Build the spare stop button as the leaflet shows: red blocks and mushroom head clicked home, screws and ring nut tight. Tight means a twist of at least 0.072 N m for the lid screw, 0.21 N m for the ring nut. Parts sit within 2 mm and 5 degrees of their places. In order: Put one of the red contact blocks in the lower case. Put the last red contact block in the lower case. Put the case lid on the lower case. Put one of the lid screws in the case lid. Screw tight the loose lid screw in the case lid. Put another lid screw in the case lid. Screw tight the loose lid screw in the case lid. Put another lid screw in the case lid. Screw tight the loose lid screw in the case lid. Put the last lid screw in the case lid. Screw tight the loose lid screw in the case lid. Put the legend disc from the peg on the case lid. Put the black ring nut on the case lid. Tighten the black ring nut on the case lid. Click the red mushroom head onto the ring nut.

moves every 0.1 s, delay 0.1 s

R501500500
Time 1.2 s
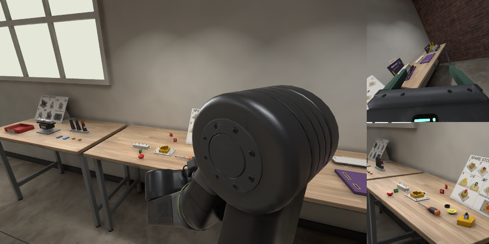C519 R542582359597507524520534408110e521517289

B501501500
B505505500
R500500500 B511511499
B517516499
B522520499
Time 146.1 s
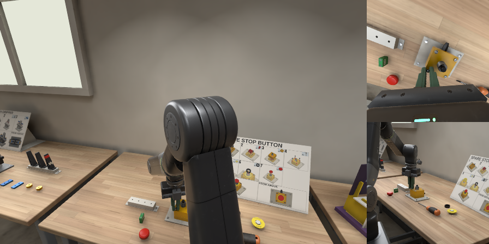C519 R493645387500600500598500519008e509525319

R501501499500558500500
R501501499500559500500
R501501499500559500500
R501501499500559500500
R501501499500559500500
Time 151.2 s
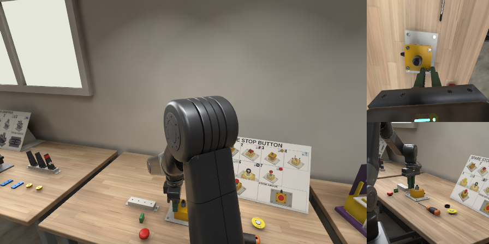C519 R493644387500600500506500400014e509525318

R501499499500442500500
R501499499500442500500
R501500499500442500500
R501500499500442500500
R500499499500442500500
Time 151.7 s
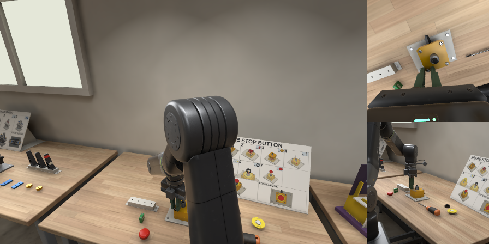C519 R493645387500600500592500462014e509525319

R500499499500446500486
R501499499500467501500
R501499499500489501500
hold
R501499499501500500500
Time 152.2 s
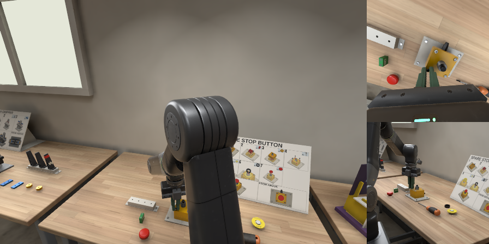C519 R493644387500600500597500524008e509525318

hold
R501499499500500500500
hold
hold
R501499499500525500500
R501499499500550500500
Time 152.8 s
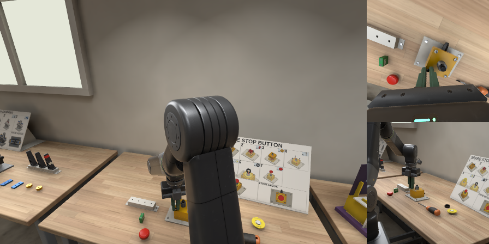C519 R493644387500600500597500524008e509525318

R501499499500558500500
R501499499500558500500
R501499499500558500500
R501499499500558500500
R501499499500558500500
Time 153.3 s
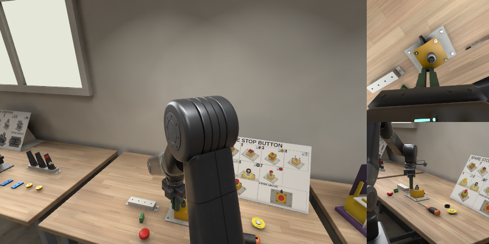C519 R493645387500600500569500428008e509525318

R501499499500558500500
R501499499500558500500
R501499499500558500500
R501499499500558500500
R501499499500559500500
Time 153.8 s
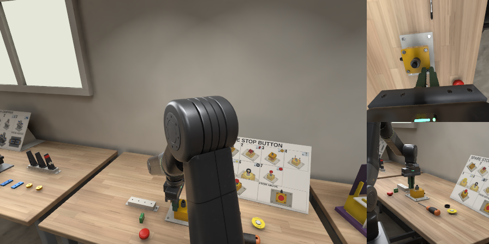C519 R493645387500600500465500406008e509525318

R501499499500559500500
R501499499500558500500
R501499499500558500500
R501499499500558500500
R501499499500558500500
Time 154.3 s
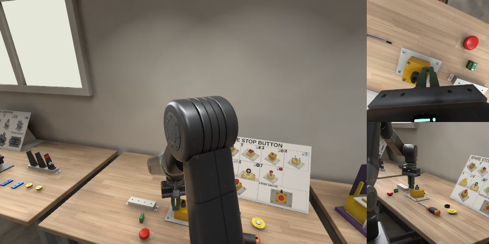C519 R493645387500600500400500491008e509525319

R501499499500558500500
R501499499500558500500
R501499499500558500500
R500499499500558500500
R500499499500559500500
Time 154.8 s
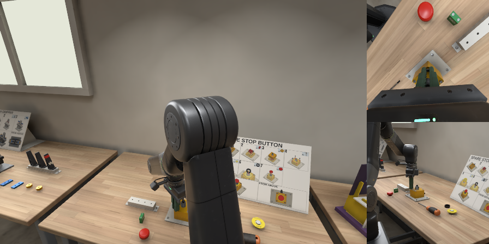C519 R493645387500600499459500591008e509525319

R500499499501559500500
R501499499501558500500
R501499499500558500500
R501499499500554500510
R501499499500533500507
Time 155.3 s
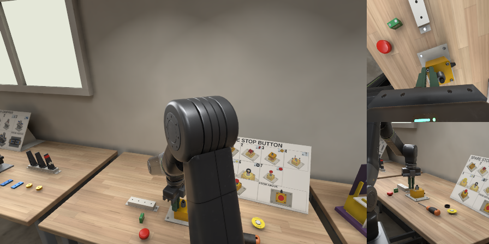C519 R493645387500600500555500583008e509525318

R501499499500511500500
hold
hold
hold
hold
hold
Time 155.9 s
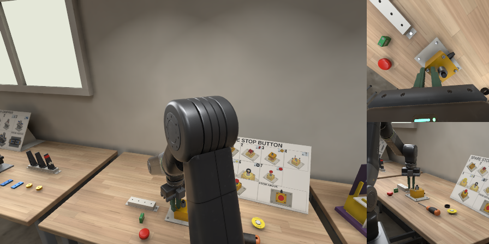C519 R493645387500600500577500563015e509525318

R500500500500475500500
R500500500500450500500
R501500499500443501500
R501499499500442501500
R501499499500442500500
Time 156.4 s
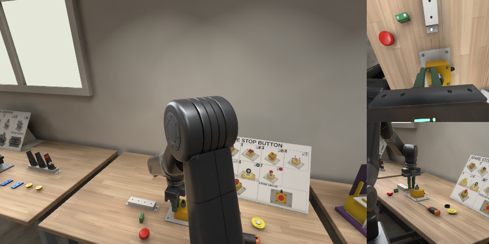C519 R493645387500600500517500598015e509525319

R500499499500442500500
R500499499500442500500
R501499499500442500500
R501500499500441500500
R501500499500441500500
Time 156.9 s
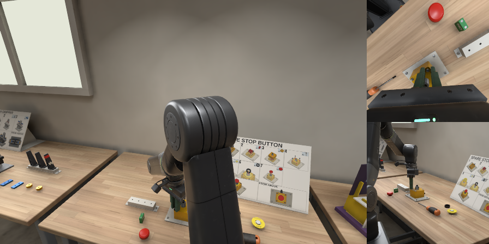C519 R493645387500600500419500558015e509525319

R501499499500442500500
R501499499500442500500
R501499499500442500500
R501500499500442500500
R501500499500442500500
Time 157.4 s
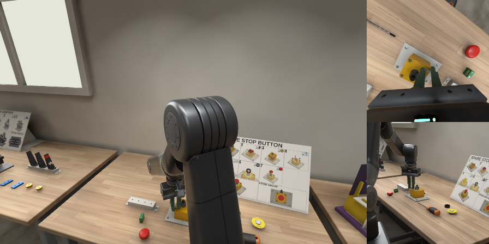C519 R493645387500600500412500452015e509525319

R500499499500442500500
R500499500500442500500
R501499500500442500500
R501500499500442500500
R501499499500442500500
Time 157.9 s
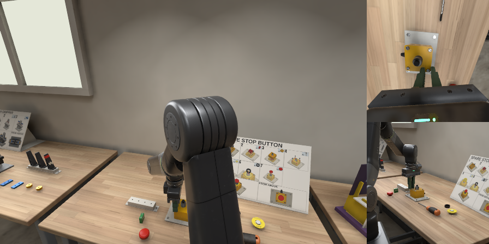C519 R493645387500600500505500400015e509525319

R501499499500441500500
R501499499500441500500
R501500499500442500500
R500500499500442500500
R500499499500442500500
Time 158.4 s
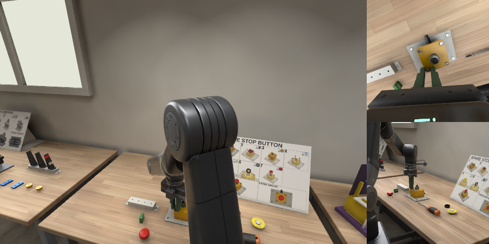C519 R493645387501600500592499462015e509525319

R501499499500446501486
R501499499500467501500
R501499500500489500500
hold
hold
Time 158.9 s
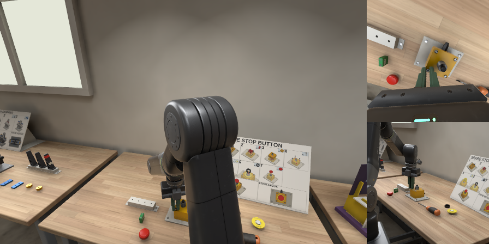C519 R493645387500600500597500524008e509525319

hold
R501500500501525500500
R501500499501550500500
R501500499500558500500
R501500499500558500500
R501500499500558500500
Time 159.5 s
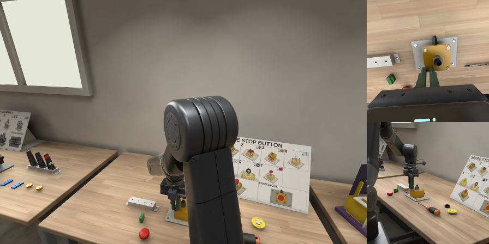C519 R493645387500600500594500465008e509525319

R501500499500558500500
R501500499500558500500
R501500499500558500500
R501500499500558500500
R501500499500559500500
